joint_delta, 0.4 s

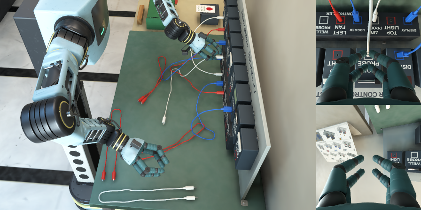R joints -28 103 -45 136 -43 -76 52, 352 -421 227, 87 -31 -38, 34 94 0, 18, tips 19 -17 131, 19 17 131, -19 17 131, -19 -17 131. L joints 52 48 -86 113 -3 -64 -2, 554 158 220, 84 0 -54, 1 100 0, 2, tips 18 8 131, 19 -10 132, -19 -7 130, -19 6 130. Torso joints 901. Base. Camera 385 -908 1112, -5 64 -76, 100 8 0

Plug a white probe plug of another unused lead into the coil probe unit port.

R500500500500500500500501t500500500i500500499m500500500r500500500 L506495504484511515493498t500496498i500507497m500504498r500496498 B500500500
